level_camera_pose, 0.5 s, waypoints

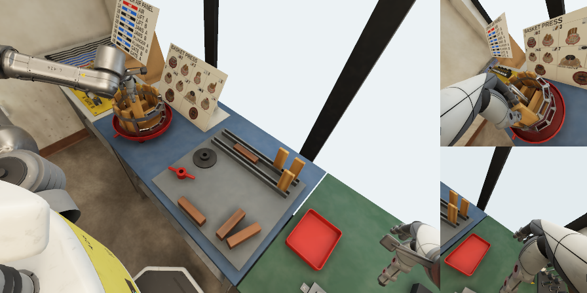R 377 477 111, 0 100 0, 71 0 70, 104, tips 9 -10 133, 25 112 135, 7 113 135, -11 113 131. L -331 533 692, 0 100 -1, 32 -1 -95, 7, tips 16 -37 134, 26 -59 136, 7 -60 135, -11 -47 60. Base. Camera 782, 3 77 64, 100 -3 0
R594619278500600500571500570104t500500500i500500500m500500500r500500500 L417633423500600499532499405007t500500500i500500500m500500500r500500500 B500500500

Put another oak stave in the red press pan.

L417651423500600499532499405000t498483494i498509496m499507497
